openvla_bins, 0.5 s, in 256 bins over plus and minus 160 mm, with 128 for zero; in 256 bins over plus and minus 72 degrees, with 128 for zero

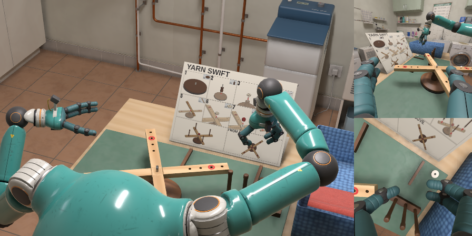R 263 79 1742, -3 69 73, 97 -16 20, 46, tips 0 -32 133, 12 31 131, -12 30 130. L -272 4 1732, 99 2 13, 9 57 -82, 126, tips 0 75 145, 12 -74 147, -12 -74 147. Base. Camera 1225, 2 -82 -57

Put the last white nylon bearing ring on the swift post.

191 132 156 119 124 121 73 128 127 126 128 127 128 128 127 128 128 128 128 128 128 128 255 128 128 128 128 128 128 128 128 128 128 128 128
